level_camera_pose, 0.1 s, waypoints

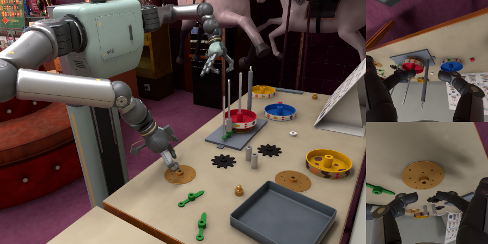R -56 536 820, 47 87 13, -15 -7 99, 33, tips 0 -26 129, 23 103 129, 0 25 131, -23 102 129. L 167 403 1363, 19 86 -47, 87 7 49, 41, tips 0 30 129, 23 -103 129, 0 -29 130, -23 -103 129. Base. Camera 1385, -3 43 90, 100 6 0
R486634455547587513485493599033t500500500i500500500m500500500r500500500 L542601591519586453587507549041t500500500i500500500m500500500r500500500 B500500500

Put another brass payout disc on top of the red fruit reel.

R489634455547587513485493599034t500499500 L542601591518586453588507548041r500501501
